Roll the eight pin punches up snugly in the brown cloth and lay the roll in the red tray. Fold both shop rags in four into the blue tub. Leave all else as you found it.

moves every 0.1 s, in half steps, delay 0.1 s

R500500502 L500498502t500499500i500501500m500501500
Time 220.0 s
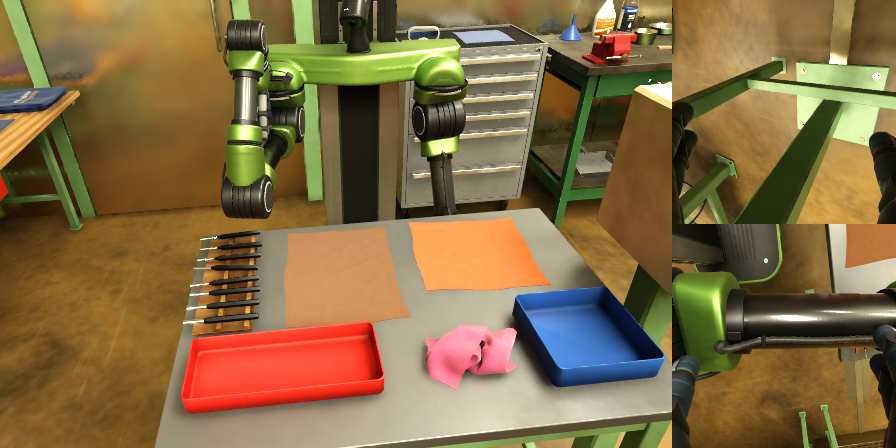C533 R452619544500600500498500400126t500425646i512574647m488574647e447640490 L611769457515588455506545589126t500575645i512426647m488426647e577721549

L497500506498500500500t500496501i500503501m500503501
L489500515496500502500t500487504i500510503m500510503
L477502532494500505500t500497501i500502501m500502501
L464504549494500505500t500488503i500510502m500510502
L450508569494500505500t500502497i500500498m500500498
L439510584494500505500t500502497i500500498m500500498
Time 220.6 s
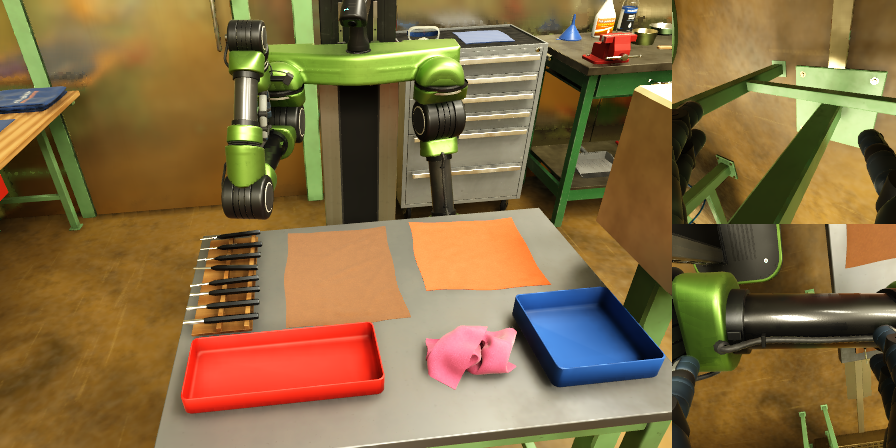C533 R452619544500600500498500400126t500425646i512574647m488574647e447641490 L608769461514587453505547588116t500566648i512433649m488433649e576723554

L432510596495498506500t500503497i500499498m500499498
L427510605493498507500t500498499i500502499m500502499
L427510607493500507500t500495500i500504500m500504500
L429508609492500505500t500495500i500504500m500504500
L433506608496500504500t500495500i500504500m500504500
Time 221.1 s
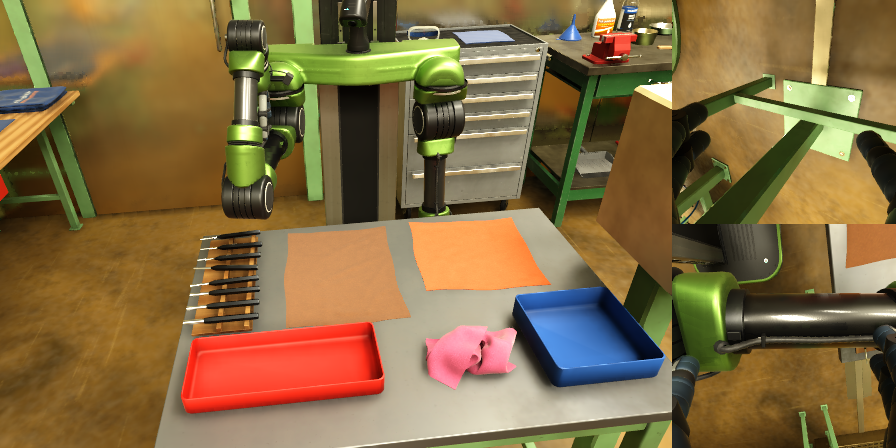C533 R452619544500600500498500400126t500425646i512574647m488574647e447641490 L594772479511585449503551586111t500564646i512436647m488436647e570727576

L435506608501502506500t500495500i500504500m500504500
L435506610505502506500t500495500i500504500m500504500
L436506614507504507500t500495500i500504500m500504500
L436504618506504505500t500495500i500504500m500504500
L440502622506504505500t500495500i500505500m500505500
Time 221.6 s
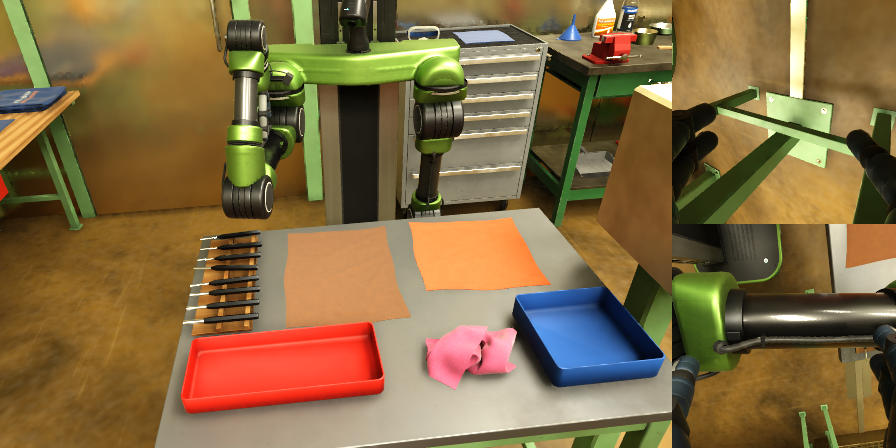C533 R452619544500600500498500400126t500425646i512574647m488574647e447641490 L581773501508586449502551586097t500556646i512442647m488442647e566726599

L448502619506504505500t500495500i500505500m500505500
L458500616506504505500t500495500i500505500m500505500
L470500611506502505500t500495500i500505500m500505500
L479500606508502505500t500495500i500505500m500505500
L489500605510502505500t500495500i500505500m500505500
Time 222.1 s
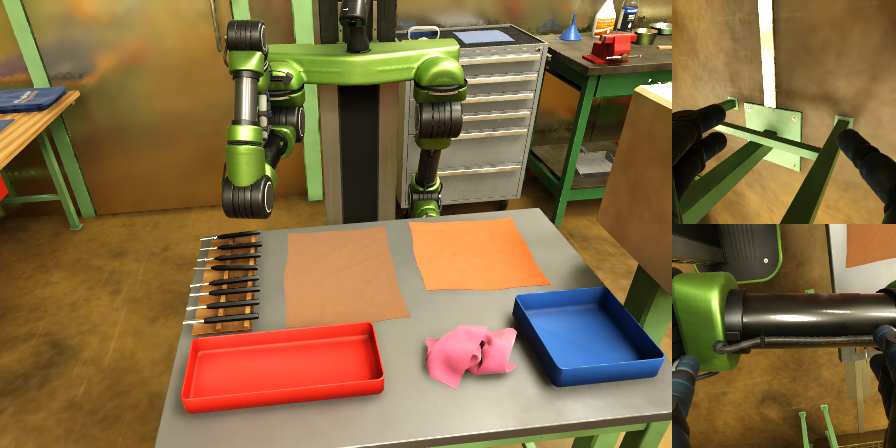C533 R452619544500600500498500400126t500425646i512574647m488574647e447641490 L571774524504588453502547588082t500549646i512449647m488449647e569719621

L491498605512502503500t500496500i500505500m500505500
L493498605512502503500t500496500i500505500m500505500
L495498603512500503500t500496500i500505500m500505500
L496500595512500503500t500496500i500505500m500505500
L497500585510500503500t500496500i500505500m500505500
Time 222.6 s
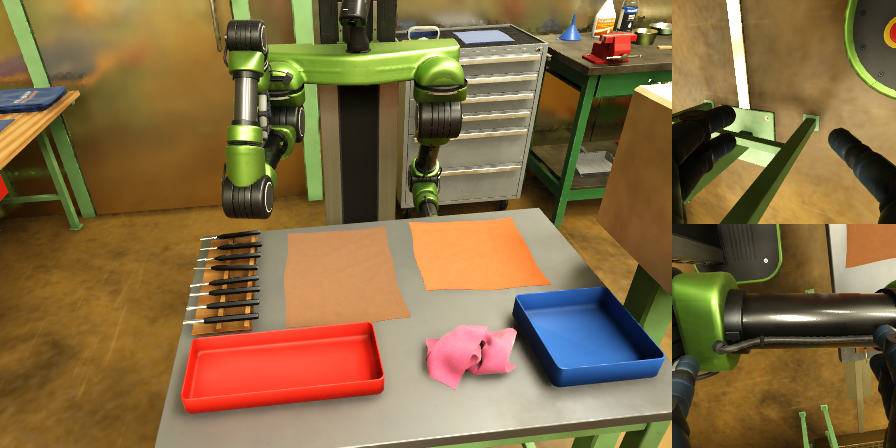C533 R452619544500600500498500400126t500425646i512574647m488574647e447641490 L569774545501591459502541591069t500542646i512457647m488457647e570709638

L498500568510502501500t500496500i500505500m500505500
L498498550510502501500i500505500m500505500
L499498532510502501500t500490498i500507499m500507499
Lt500499500i500501500m500501500
Li500500501m500500501
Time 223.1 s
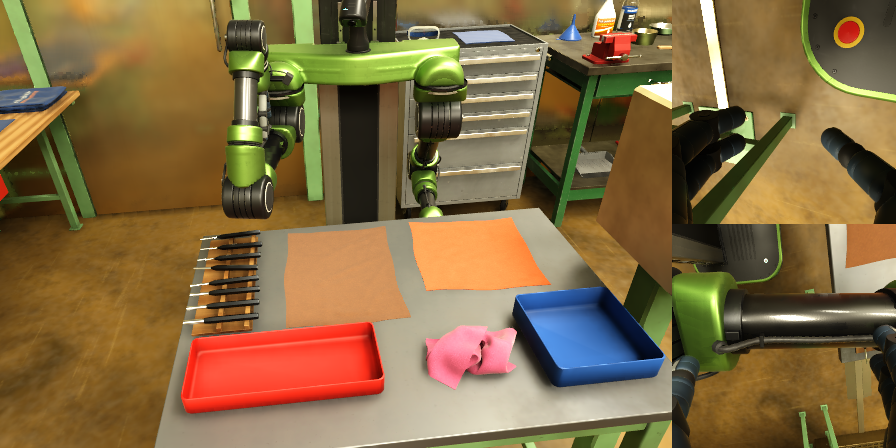C533 R452619544500600500498500400126t500425646i512574647m488574647e447641490 L568774558500594466502534594054t500535645i512464646m488464646e570702646

Li500499501m500499501
hold
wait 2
R500494502 L500496502
R500488502e498488500 L500490502e496490500
R500480504e498480500 L500482502e496480500
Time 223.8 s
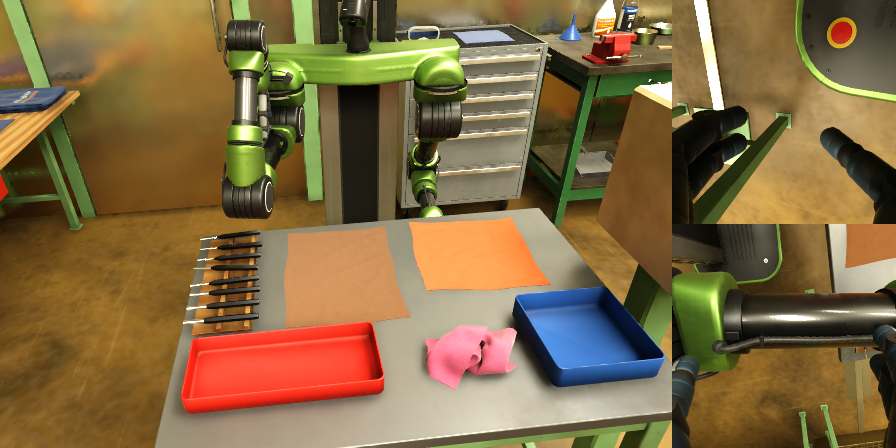C533 R452619544500600500498500400126t500425646i512574647m488574647e447641490 L568773559499595468502532595055t500537646i512464647m488464647e569702646

R500472504e498472500 L500472500e498470500
R500464504e500464500 L500464500e498462500
R500456502e500456500 L500456500e500456500
R500448502e500448500 L500448502e500450500
R500440502e500440500 L500440502e500446502
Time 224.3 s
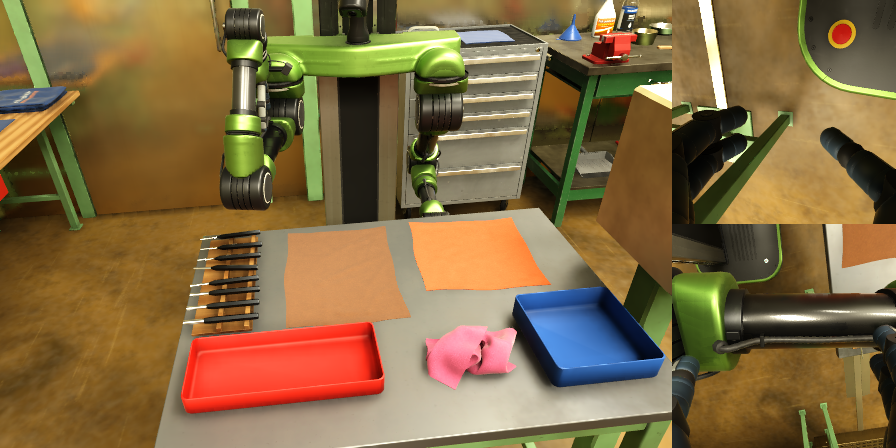C533 R452612544500600500498500400126t500425646i512574647m488574647e447635490 L568767559499595468502532595055t500537646i512464647m488464647e569696646

R500434502e500434500 L500434502e498444502
R500434504e500434500 L500434502e498444502
R500440504e500440500 L500440500e498444500
R500442502e500442500 L500442500e500444500
R500442502e500444500 L500444500e500444500
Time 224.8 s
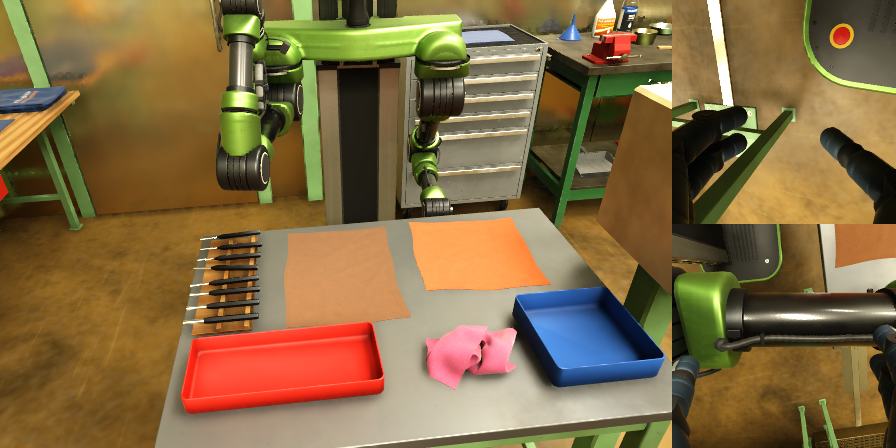C533 R452600544500600500498500400126t500425646i512574647m488574647e447623490 L568755559499595468502532595055t500537646i512464647m488464647e569686646

R500442502e500444500 L500442502e500444500
R500444502e500446500 L500446502e500444500
R500444504e500444500 L500444502e500444500
R500442502e500444500 L500444502e500444500
R500444504e500444500 L500444500e500444500
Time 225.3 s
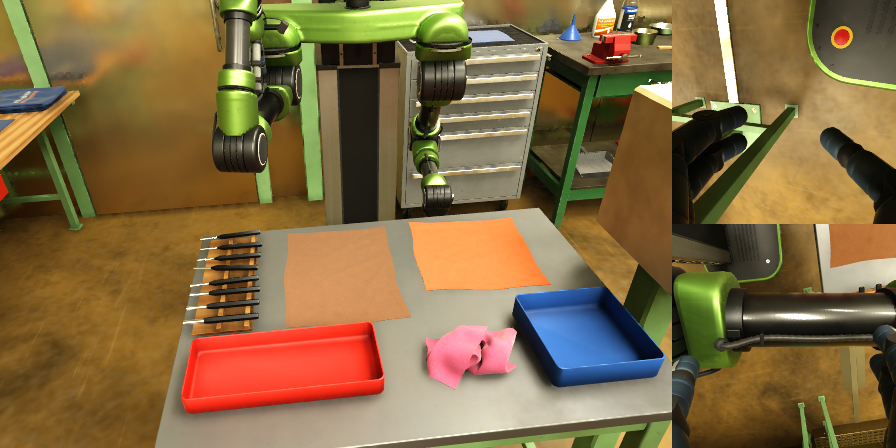C533 R452589544500600500498500400126t500425646i512574647m488574647e447612490 L568744559499595468502532595055t500537646i512464647m488464647e569674646

R500442502e500442500 L500442500e500442500
R500444504e500444500 L500442500e500442500
R500440502e500440500 L500440502e498442500
R500442502e500442500 L500442502e498444500
R500442502e500442500 L500442502e498444500
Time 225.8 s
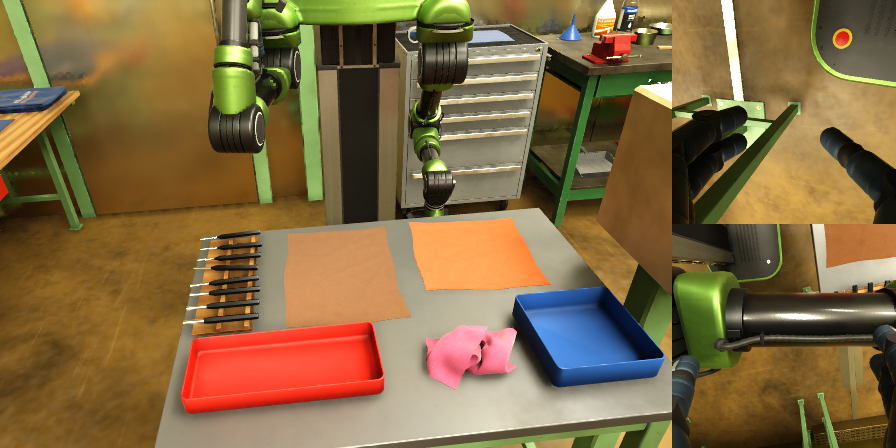C533 R452577544500600500498500400126t500425646i512574647m488574647e447600490 L568732559499595468502532595055t500537646i512464647m488464647e569663646

R500444504e500444500 L500444502e500444500
R500444504e500444500 L500444502e500444500
R500446504e500446500 L500446502e500444500
R500446502e500446500 L500446502e500444500
R500446502e500446500 L500446502e500444500
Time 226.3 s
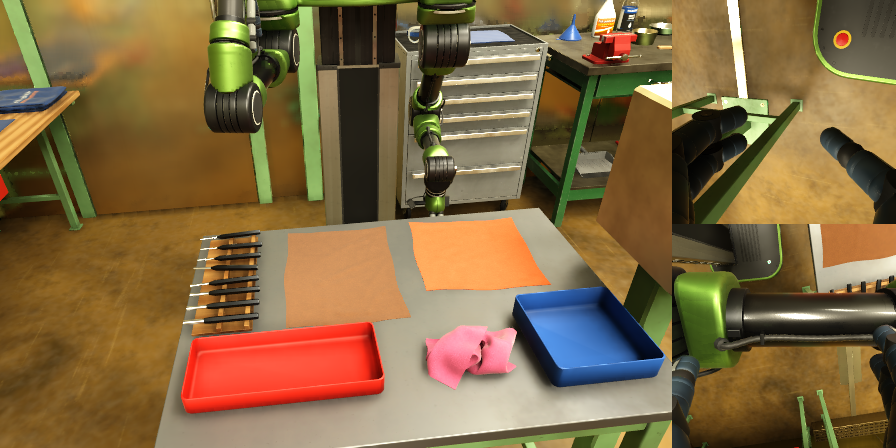C533 R452566544500600500498500400126t500425646i512574647m488574647e447589490 L568721559499595468502532595055t500537646i512464647m488464647e569652646

R500442502e500442500 L500442502e500444500
R500442504e500442500 L500442502e500444500
R500442504e500444500 L500444502e500444500
R500442504e500442500 L500444502e500444500
R500444504e502446500 L500446500e500444500
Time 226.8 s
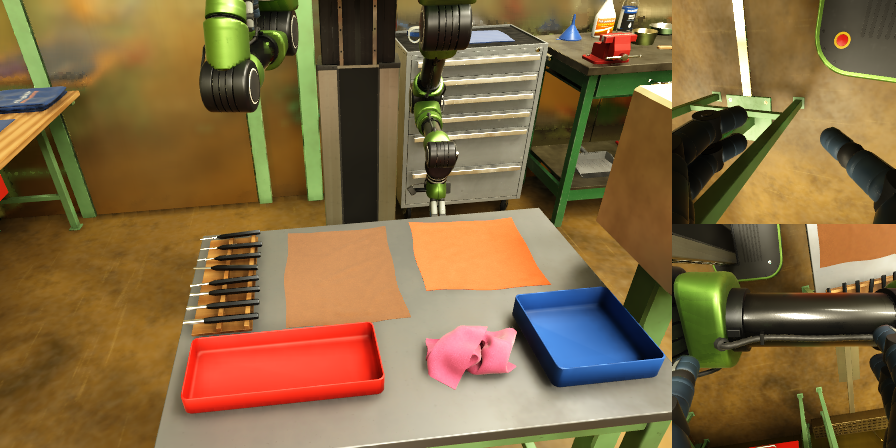C533 R452555544500600500498500400126t500425646i512574647m488574647e447578490 L568710559499595468502532595055t500537646i512464647m488464647e569641646

R502444502e502444500 L500444500e500444500
R502444502e502444500 L500442500e500444500
R500442502e500444500 L500442502e498444500
R500442504e500442500 L500442502e498444500
R500444504e498444500 L500444502e498444500
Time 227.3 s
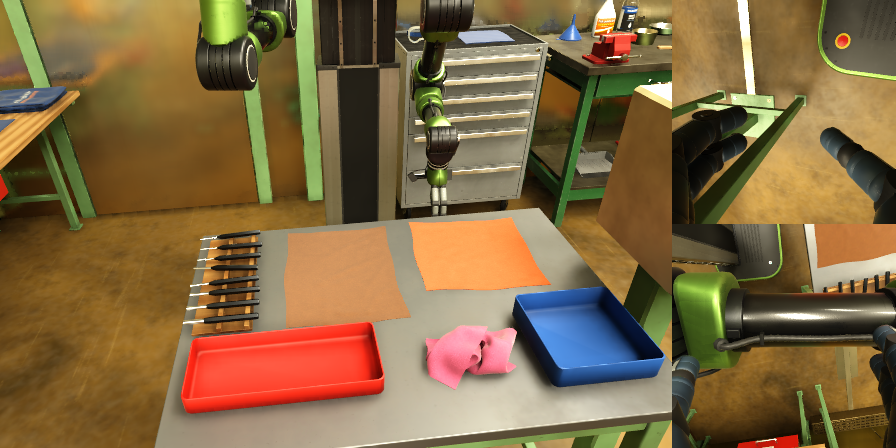C533 R452544544500600500498500400126t500425646i512574647m488574647e447567490 L568699559499595468502532595055t500537646i512464647m488464647e569630646

R500444504e500444500 L500444502e500444500
R500444504e500444500 L500444502e500444500
R500444504e500446500 L500446502e500444500
R500442504e500442500 L500444502e500444500
R500444504e500444500 L500444502e500444500
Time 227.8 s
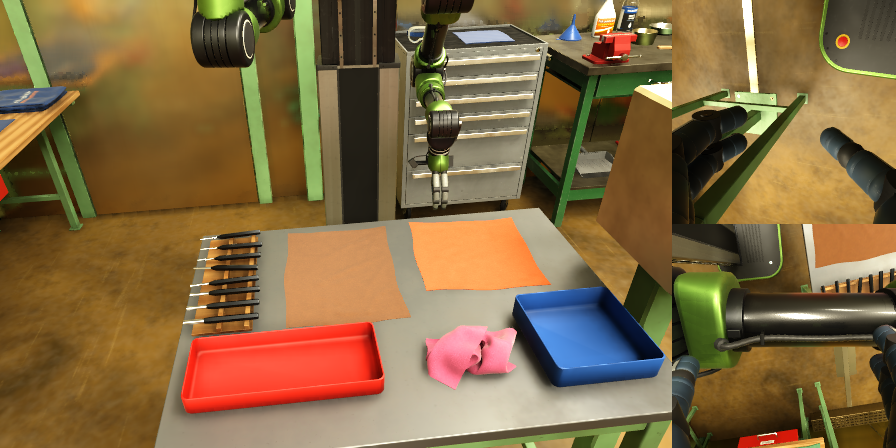C533 R452533544500600500498500400126t500425646i512574647m488574647e447556490 L568688559499595468502532595055t500537646i512464647m488464647e569619646

R500444502e500444500 L500444502e500444500
R500448502e500448500 L500446502e500444500
R500452502e500454500 L500452502e500444500
R500460504e500460500 L500460502e500450498
R500468504e500468500 L500468502e500460498
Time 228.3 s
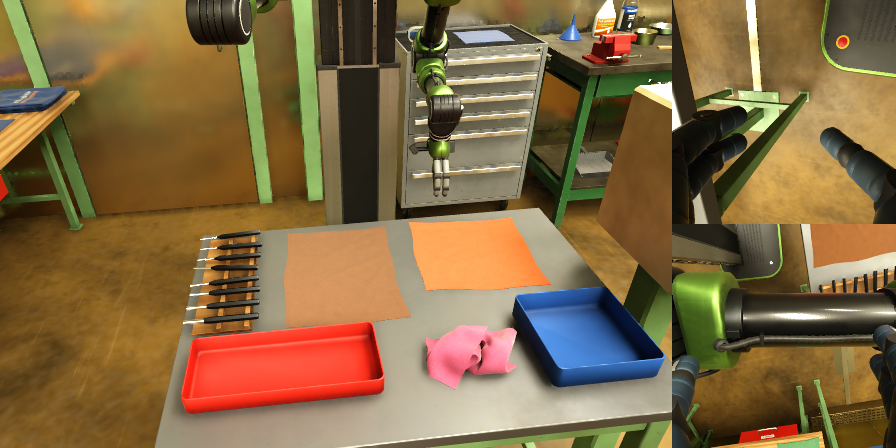C533 R452523544500600500498500400126t500425646i512574647m488574647e447545490 L568677559499595468502532595055t500537646i512464647m488464647e569607646

R500478504 L500478502e500474500
R500486504 L500486502
hold
hold
hold
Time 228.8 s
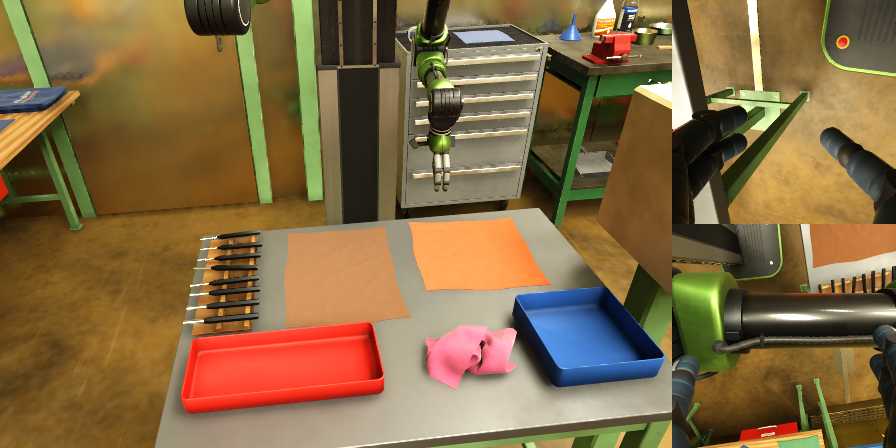C533 R452519544500600500498500400126t500425646i512574647m488574647e447541490 L568674559499595468502532595055t500537646i512464647m488464647e569602646

hold
R500496504 L500496502
R500488504e500488500 L500488502e498488500
R500474504e500474500 L500474502e498474500
R500456502e500458500 L500458502e498456500
R500442504e502442500 L500442502e498446502
R500428504e502428500 L500430502e500440502
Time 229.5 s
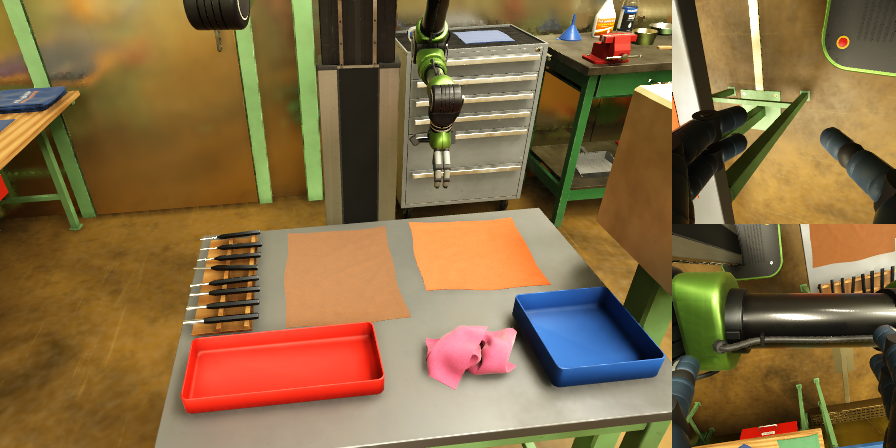C533 R452516544500600500498500400126t500425646i512574647m488574647e447538490 L568671559499595468502532595055t500537646i512464647m488464647e569599646

R502430504e502430500 L500430502e500440502
R502432502e500434500 L500432502e500440502
R500440502e500440500 L500438502e500442500
R500442502e500442500 L500442502e498442500
R500442504e500442500 L500442502e498442500
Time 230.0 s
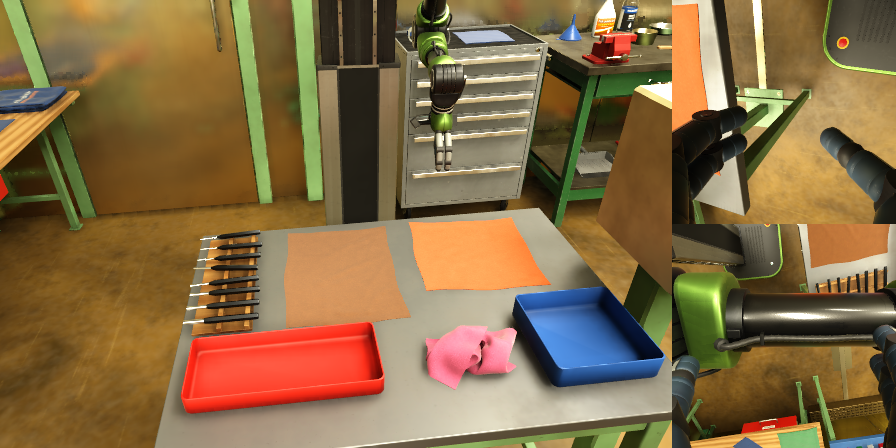C533 R452503544500600500498500400126t500425646i512574647m488574647e447524490 L568657559499595468502532595055t500537646i512464647m488464647e569587646

R500440504e500442500 L500442502e498442500
R500442504e500442500 L500444502e500442500
R500442504e500444500 L500444502e500442500
R500446504e500448500 L500446502e500442500
R500454504e500456500 L500454502e500444498
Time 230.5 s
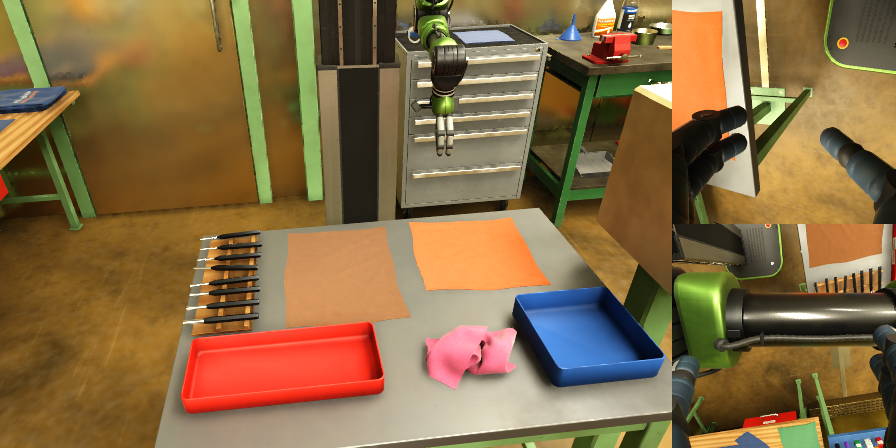C533 R452491544500600500498500400126t500425646i512574647m488574647e447513490 L568646559499595468502532595055t500537646i512464647m488464647e569576646

R500468504 L500468502e500458498
hold
hold
hold
hold
